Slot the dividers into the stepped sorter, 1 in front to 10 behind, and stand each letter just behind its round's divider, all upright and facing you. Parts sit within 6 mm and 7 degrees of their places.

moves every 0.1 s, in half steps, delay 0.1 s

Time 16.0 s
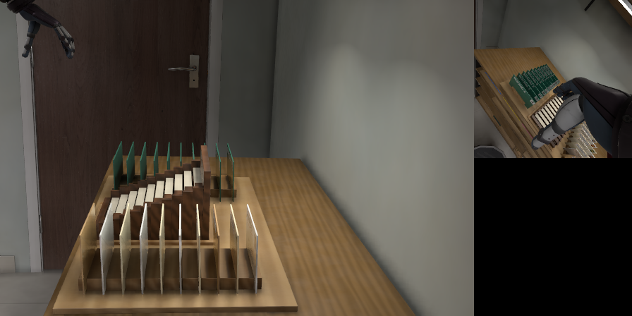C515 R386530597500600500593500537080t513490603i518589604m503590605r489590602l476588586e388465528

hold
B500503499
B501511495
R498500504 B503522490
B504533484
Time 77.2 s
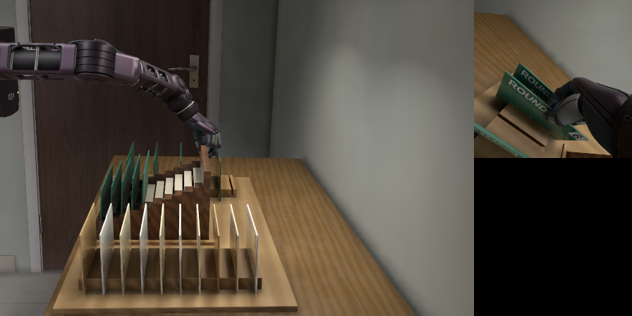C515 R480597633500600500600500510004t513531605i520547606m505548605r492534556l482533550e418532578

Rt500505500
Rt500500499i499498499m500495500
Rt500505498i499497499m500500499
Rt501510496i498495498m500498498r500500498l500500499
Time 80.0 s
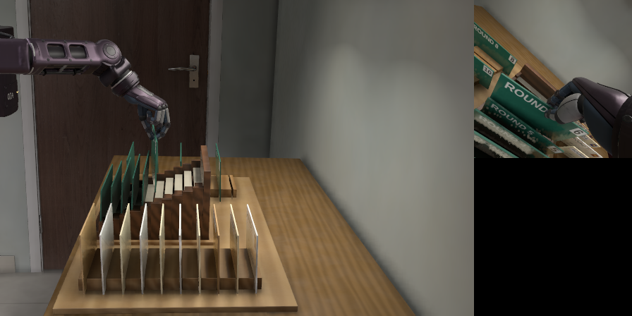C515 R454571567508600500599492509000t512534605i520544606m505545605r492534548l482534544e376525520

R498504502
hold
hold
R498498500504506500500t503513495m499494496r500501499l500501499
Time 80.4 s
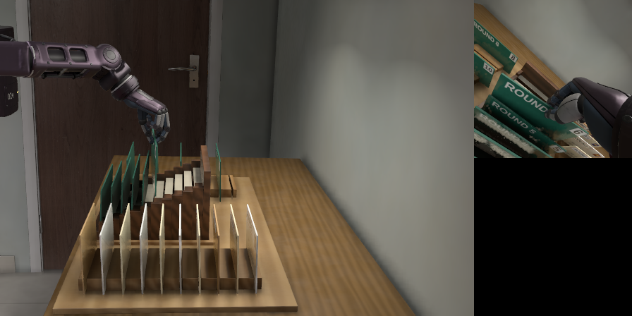C515 R454572567508600500599492509000t512534605i520544606m505545605r492534548l482534544e376526520

R496498496510514500500
R492496492516520499500
R494500492514514499500
R496506496508506500500r499501500
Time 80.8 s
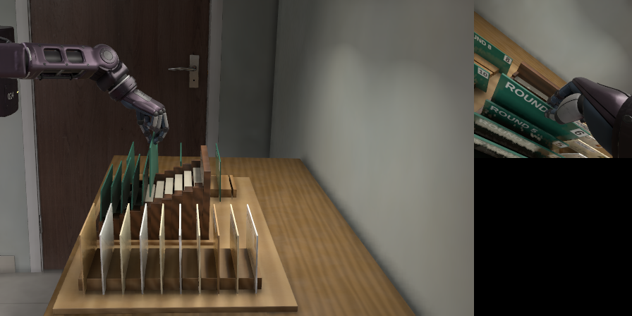C515 R453572566508600506600492500000t512534605i520544606m505545605r492535547l482535543e374527519

R500510498504500500500
R504508498502492500500
R508502498502484500500
R506502498502484500500
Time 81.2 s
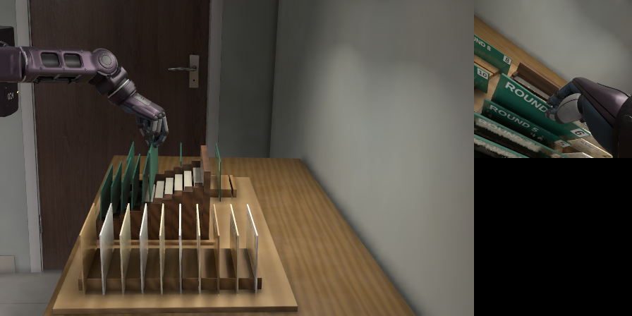C515 R453574565508599510600492501000t512534605i520544606m504545605r491536547l482535543e373528518

R504504498500490498500
R500508498
R500512496500500500500
R500498500500500500500
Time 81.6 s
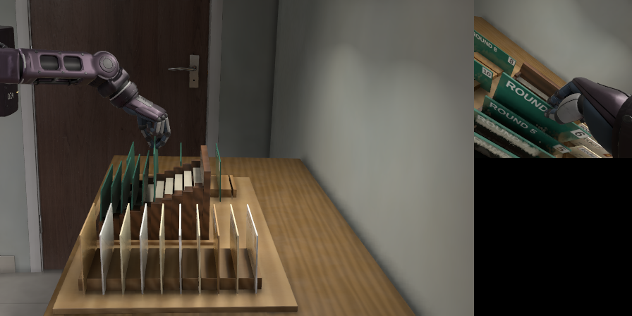C515 R454574565508599511599491507000t513534604i521544606m504545604r491536547l482535543e373529518

R500496500
hold
hold
hold
hold
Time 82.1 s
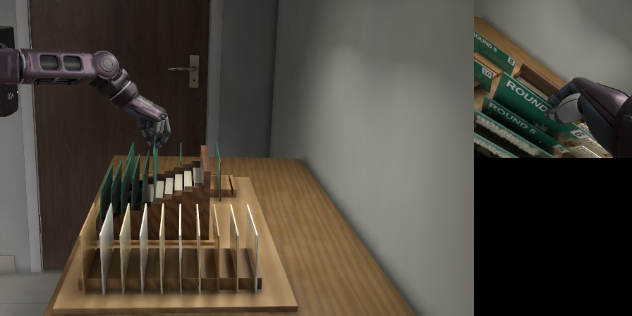C515 R454574564508599511599491507000t513534604i521544606m504545604r491536547l482535543e373529518

R498498500500500502500
R498498502498502502500
R498494510492504502500t501512496m500495498
R497492518486504503500
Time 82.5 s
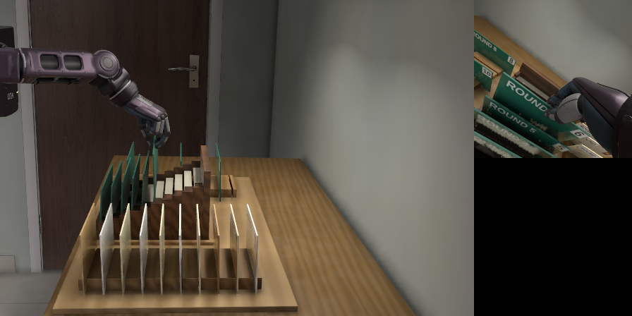C515 R454574564507599510599492506000t513534604i521544606m504545605r491536547l482535543e373529518

R497492516
R498494508496502500500
hold
R498498502
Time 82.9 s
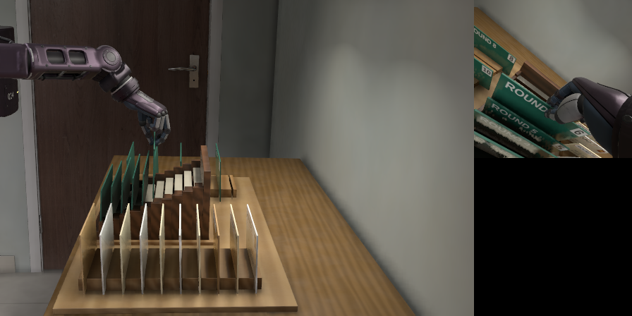C515 R454573566506600505600494505000t512534605i521544606m505546605r491536547l482535543e375527520

hold
R498498502502502500500
R494496498508506502500
R492494494514510501500
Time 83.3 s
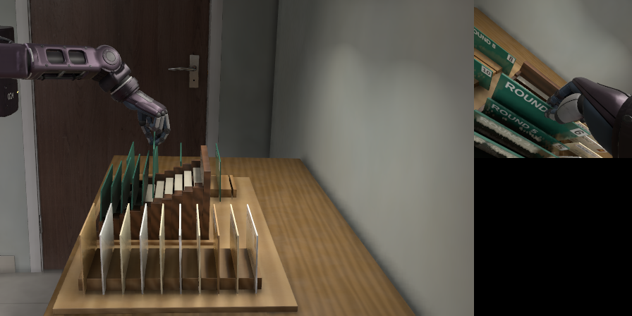C515 R454573566506600505600494504000t512534605i521544606m505546605r491536547l482535543e375527520

R494498494512508501500
R496506496
R498510498504500500500
R504506498504492500500
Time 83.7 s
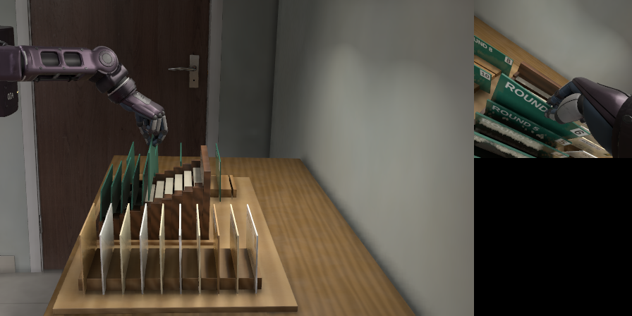C515 R452573565506599512600494499000t512534605i521544606m505546605r491536547l482535543e373528519

R508502498502484500500
R508502498500484500500
R504506498500490500500
R500510500
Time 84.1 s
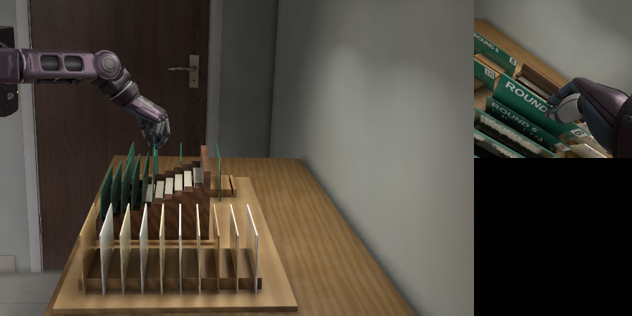C515 R454574564504599514600495507000t512534605i521544606m505546605r491536547l482535543e373529518

R498512500
R498510500
R498510500500502500500
R500510500498506500500
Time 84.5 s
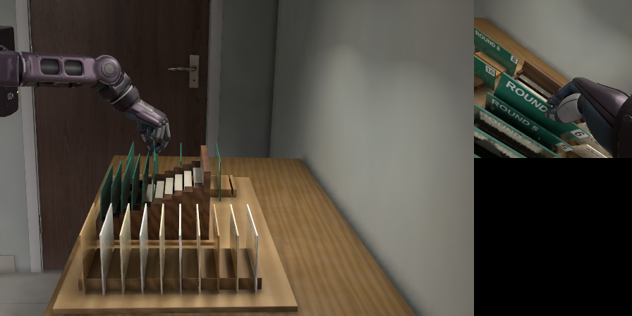C515 R454577564504599514599495509000t512534605i521544606m505546605r491536547l482535543e373530518

R500512502498510500500
R500512504498512500500
R500510506498510498500
R498510506496504498500
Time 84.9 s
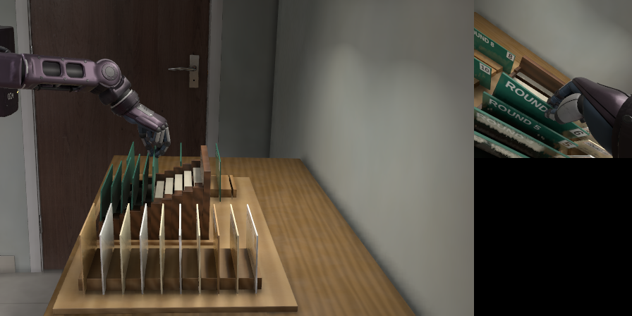C515 R454579564505599513600495503000t512534605i521544606m505546605r491536547l482535543e374530519

R498510508494500500500
R498510508494500500500
R498510506494500500500
R498510506494500500500
